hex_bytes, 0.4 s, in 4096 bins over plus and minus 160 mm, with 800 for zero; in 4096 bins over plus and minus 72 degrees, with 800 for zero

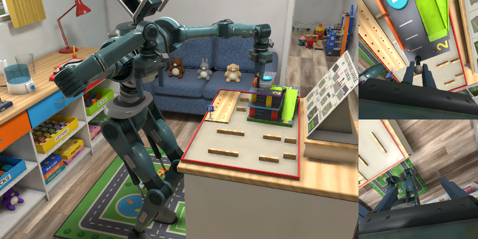R -116 453 1127, -1 100 0, -57 -1 -82, 110. L 361 553 1503, 0 100 -1, 53 -1 -85, 20. Base. Camera 800, -1 46 89, 100 3 0

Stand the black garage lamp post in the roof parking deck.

80080080080080080000080D7FF8A5811809800E06800800800
